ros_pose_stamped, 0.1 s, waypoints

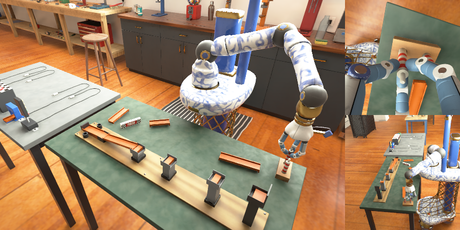R 240 493 889, -1 1 -100, 98 -22 -1, 11, tips 0 -13 145, 12 7 146, -11 6 146. Base. Camera 1011 475 1495, -67 -48 -57, -58 81 0
pose: {position: {x: 0.2404, y: 0.4927, z: 0.8894}, orientation: {x: -0.781, y: -0.624, z: 0.000, w: 0.005}}
gripper: {position: 0.0107}
thumb: {thumb_x: 0.0000, thumb_y: -0.0134, thumb_z: 0.1455}
index: {index_x: 0.0120, index_y: 0.0069, index_z: 0.1457}
middle: {middle_x: -0.0112, middle_y: 0.0063, middle_z: 0.1460}
base: {forward: 0.0000, left: 0.0000, turn_left: 0.000}

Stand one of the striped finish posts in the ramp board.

pose: {position: {x: 0.2471, y: 0.4776, z: 0.9173}, orientation: {x: -0.782, y: -0.623, z: -0.001, w: 0.000}}
gripper: {position: 0.0000}
thumb: {thumb_x: 0.0000, thumb_y: -0.0053, thumb_z: 0.1413}
index: {index_x: -0.0008, index_y: -0.0003, index_z: 0.1385}
middle: {middle_x: 0.0016, middle_y: -0.0008, middle_z: 0.1386}
base: {forward: 0.0000, left: -0.0003, turn_left: 0.000}
